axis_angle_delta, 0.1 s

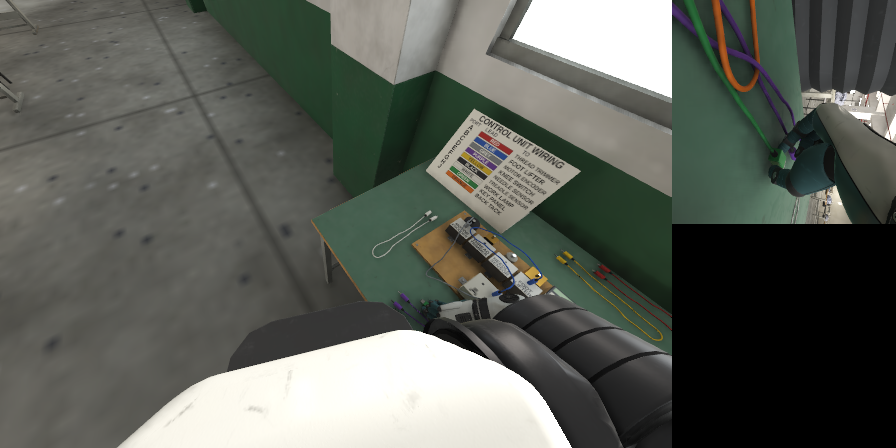R 156 -352 13, 64 25 -72, -38 93 -1, 8, tips 15 31 125, 15 64 126, 6 43 74, -10 40 66, -21 39 60. Base. Head -12 57. Camera 56 -20 781, 53 -11 -84, -21 -98 0

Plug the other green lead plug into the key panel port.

position: 0.0 0.0 -0.1; rotation: -0.92 0.12 -0.38 0.2; gripper: 0.0; thumb: 0.0 0.5 0.0; index: 0.1 -0.9 -0.1; middle: 0.0 0.0 0.0; ring: 0.0 0.0 0.0; little: 0.0 0.0 0.0
base: 0.0 0.0 0.0
